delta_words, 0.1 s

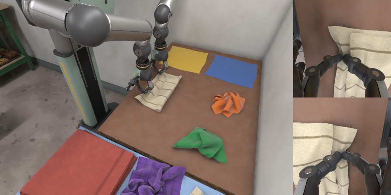R -25 590 652, -1 100 0, -89 0 45, 0, tips 0 -9 145, 23 82 144, 0 6 146, -23 78 145. L 62 589 816, 0 100 1, 89 0 -45, 0, tips 0 10 146, 23 -77 145, 0 -6 147, -23 -78 145. Base. Camera 1429, -1 70 71, 100 2 0

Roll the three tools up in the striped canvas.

R right 3 up 4 near 2 open 1t500517492i500500500m500477487r500501500 L right 2 up 4 near 1t500481491i500499500m500525485r500500500 B500500500
